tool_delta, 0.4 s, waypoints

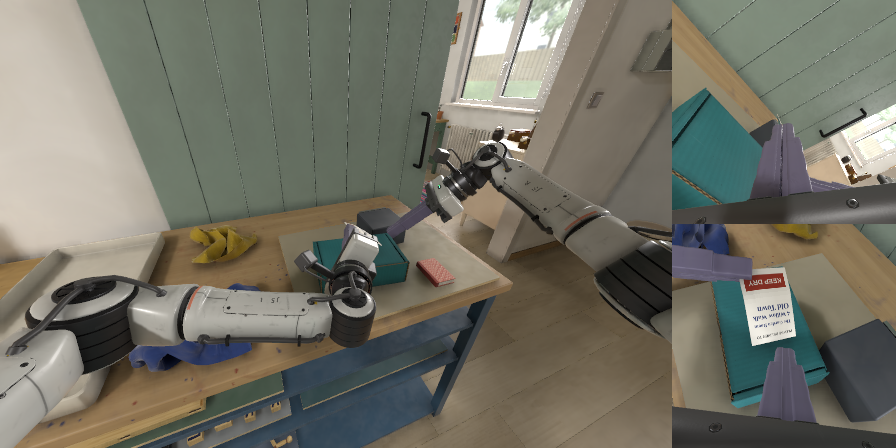R 146 326 519, -67 73 14, 21 0 98, 0. L 33 300 476, 5 9 99, 41 -91 7, 0. Base. Camera 452, 0 51 86, 100 0 0

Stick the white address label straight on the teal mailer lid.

R500500500500500500501 L496493494502503500501 B500500500
